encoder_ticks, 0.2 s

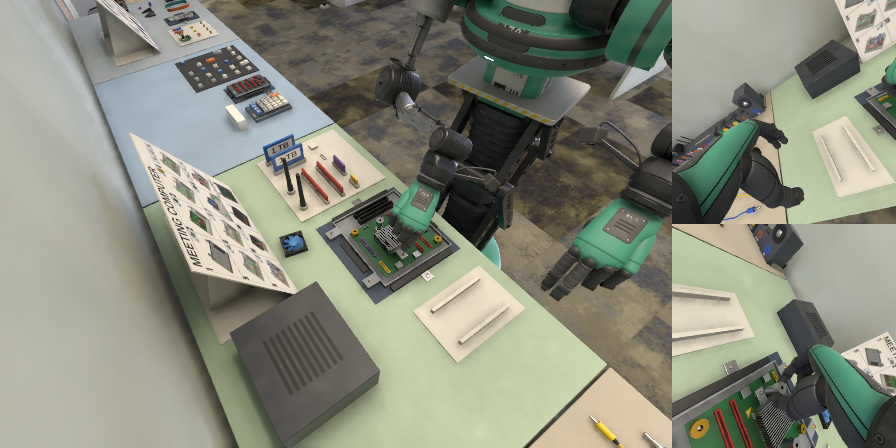R joints 29 5 -56 96 -7 -80 35, 457 64 76, 13 -17 -98, 94 33 7, 5, tips 15 32 124, 16 60 125, 7 45 63, -10 43 56, -22 42 51. L joints -7 57 12 129 49 -78 26, 413 329 212, 0 -1 -100, -100 1 0, 68, tips 16 -5 125, 23 -88 126, 6 -89 126, -10 -40 66, -21 -39 59. Torso joints 382. Base. Camera 846 295 703, -39 -47 -79, -72 69 -5
2373,2110,1410,3139,1967,1136,2448,5,15,32,124,16,60,125,7,45,63,-10,43,56,-22,42,51,1973,2700,2187,3518,2606,1156,2349,68,16,-5,125,23,-88,126,6,-89,126,-10,-40,66,-21,-39,59,382,0,0,2048

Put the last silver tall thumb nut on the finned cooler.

2370,2109,1412,3132,1973,1141,2448,0,16,42,121,17,51,122,7,45,62,-10,44,55,-21,41,51,1973,2700,2187,3518,2606,1156,2348,68,15,-5,125,23,-88,126,6,-89,126,-10,-40,66,-21,-39,59,382,0,0,2048
